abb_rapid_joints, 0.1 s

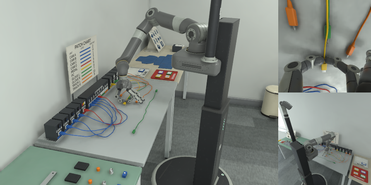R joints 24 77 38 100 -79 44 -152, 519 89 5, -13 7 -99, -96 -26 11, 1, tips 0 -14 158, 30 124 157, 0 10 161, -30 125 157. Torso joints 948. Base. Camera -403 1521 820, 45 -80 -40, -87 -50 1
MoveAbsJ [23.9,77.4,37.9,99.9,-79.3,43.9,-151.9], vmax, fine, tool0;
g_MoveTo 0.9;
Set_thumb [0.0,-14.1,157.6];
Set_index [30.3,124.3,157.0];
Set_middle [0.0,10.1,161.2];
Set_ring [-30.3,124.6,156.7];
Set_torso [948.2];
Set_base [0.0,0.0,0.0];

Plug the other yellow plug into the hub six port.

MoveAbsJ [24.0,77.6,37.8,99.7,-79.2,44.1,-152.2], vmax, fine, tool0;
g_MoveTo 0.5;
Set_thumb [0.0,-12.1,156.6];
Set_index [30.3,121.3,160.0];
Set_middle [0.0,4.1,158.2];
Set_ring [-30.3,120.6,159.7];
Set_base [-0.1,0.0,0.0];
